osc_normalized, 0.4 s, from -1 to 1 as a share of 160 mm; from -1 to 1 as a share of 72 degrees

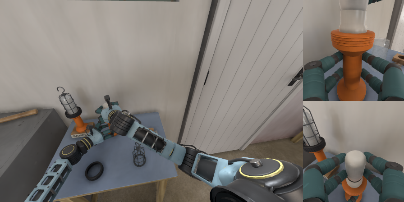R 619 -49 194, 92 15 -35, 16 -99 0, 26, tips 18 -18 128, 19 24 132, -19 25 132, -19 -18 127. L 620 -46 73, 48 -87 -9, -88 -48 -1, 26, tips 18 19 129, 19 -23 131, -19 -24 131, -19 18 129. Base. Camera 129 -42 580, 69 -38 -61, -48 -88 0

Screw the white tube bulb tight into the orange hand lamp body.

[0.000, -0.002, -0.005, -0.003, -0.003, 0.082, 0.50, -0.002, -0.098, 0.028, 0.000, 0.206, 0.093, 0.000, 0.226, 0.101, 0.000, -0.141, 0.041, 0.000, 0.000, 0.000, 0.000, 0.000, 0.000, 0.81, 0.000, 0.000, 0.000, 0.000, 0.000, 0.000, 0.000, 0.000, 0.000, 0.000, 0.000, 0.000, 0.000, 0.000, 0.000]
